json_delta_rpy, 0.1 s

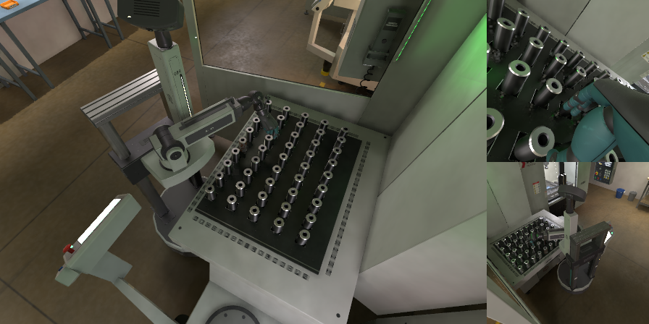R 281 499 139, 1 1 -100, 100 2 1, 62, tips 15 9 122, 24 86 123, 6 86 123, -9 31 78, -19 33 70. Base. Camera 831 -275 1216, -40 40 -83, 71 70 0

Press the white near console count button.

{"arm": {"position": {"x": 18.5, "y": -11.1, "z": 8.4}, "rotation": {"roll": 0.3, "pitch": 0.4, "yaw": -1.4}}}
